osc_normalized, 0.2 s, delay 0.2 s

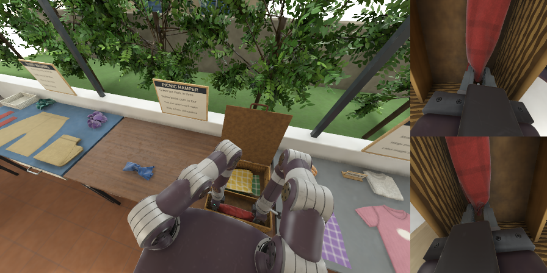R 269 -223 33, -20 0 -98, 98 -3 -20, 24. L 273 24 33, -20 0 -98, -98 2 20, 24. Base. Head 15 48. Camera 19 19 960, 64 17 -74, 26 -97 0

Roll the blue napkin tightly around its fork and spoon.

[0.043, -0.006, 0.157, 0.003, -0.077, 0.001, 0.48, 0.038, 0.003, 0.158, 0.000, -0.067, 0.000, 0.50, 0.000, 0.000, 0.000, 0.000, 0.000]
